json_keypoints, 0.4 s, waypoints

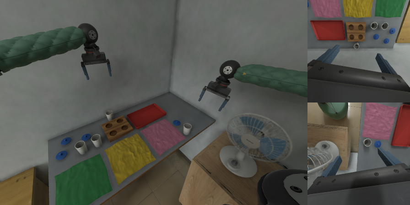R 549 -561 322, 4 22 -97, 85 51 15, 110. L 871 -4 461, 0 0 -100, 0 100 0, 110. Base. Camera 145 -40 743, 75 -31 -58, -38 -92 0
{"right": {"points": [544.4, -588.0, 438.8, 494.3, -594.0, 312.0, 604.6, -528.1, 331.9]}, "left": {"points": [871.5, -4.1, 580.8, 871.2, 61.2, 461.0, 871.4, -68.8, 460.6]}, "base": [0.0, 0.0, 0.000]}

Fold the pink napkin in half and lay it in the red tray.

{"right": {"points": [605.1, -506.4, 411.9, 543.5, -510.6, 290.2, 665.3, -465.7, 296.3]}, "left": {"points": [871.6, -4.1, 580.9, 871.4, 61.1, 461.1, 871.5, -68.9, 460.8]}, "base": [0.2, 0.0, 0.000]}
